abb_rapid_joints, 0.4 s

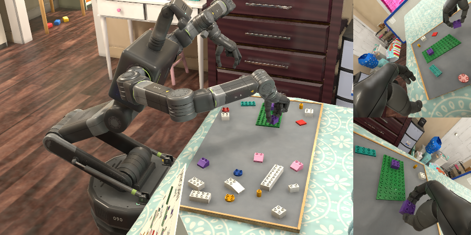R joints 123 36 -92 77 111 -61 -26, 676 -112 78, 1 0 -100, 44 90 0, 25, tips 17 24 124, 24 64 125, 9 64 125, -10 43 56, -22 42 51. L joints 150 45 -84 137 93 -99 99, 426 140 172, 0 1 -100, -99 -14 0, 48, tips 15 -15 124, 24 -78 125, 6 -79 125, -10 -40 66, -21 -39 60. Torso joints 49. Base. Camera 906 -1732 1000, -32 81 -49, 94 34 -5
T_ROB_R: MoveAbsJ [123.2,35.5,-91.6,77.0,110.9,-60.7,-25.6], vmax, fine, tool0;
T_ROB_R: g_MoveTo 25.0;
T_ROB_R: Set_thumb [17.3,24.3,124.4];
T_ROB_R: Set_index [24.5,64.4,125.3];
T_ROB_R: Set_middle [8.9,64.2,125.4];
T_ROB_R: Set_ring [-10.3,43.0,56.2];
T_ROB_R: Set_little [-21.9,41.5,51.0];
T_ROB_L: MoveAbsJ [149.8,45.1,-84.4,137.5,93.1,-99.0,98.7], vmax, fine, tool0;
T_ROB_L: g_MoveTo 48.5;
T_ROB_L: Set_thumb [15.2,-14.8,124.3];
T_ROB_L: Set_index [23.8,-78.1,125.3];
T_ROB_L: Set_middle [5.8,-78.5,125.3];
T_ROB_L: Set_ring [-10.0,-40.2,66.3];
T_ROB_L: Set_little [-21.0,-39.3,59.9];
Set_torso [49.2];
Set_base [0.0,0.0,0.0];

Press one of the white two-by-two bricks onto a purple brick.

T_ROB_R: MoveAbsJ [119.1,24.3,-86.6,68.4,119.2,-70.9,-50.0], vmax, fine, tool0;
T_ROB_R: g_MoveTo 9.7;
T_ROB_R: Set_thumb [22.0,67.5,105.2];
T_ROB_R: Set_index [20.6,44.8,117.2];
T_ROB_R: Set_middle [5.4,43.0,115.3];
T_ROB_R: Set_ring [-10.6,42.5,55.8];
T_ROB_R: Set_little [-21.5,41.5,51.0];
T_ROB_L: MoveAbsJ [144.0,18.5,-92.4,127.1,84.6,-98.2,120.2], vmax, fine, tool0;
T_ROB_L: g_MoveTo 46.8;
T_ROB_L: Set_thumb [15.2,-15.1,124.4];
T_ROB_L: Set_index [23.8,-77.3,125.4];
T_ROB_L: Set_middle [5.8,-77.8,125.4];
T_ROB_L: Set_ring [-10.0,-40.2,65.8];
T_ROB_L: Set_little [-20.9,-39.3,59.0];
Set_base [-0.1,0.1,0.0];
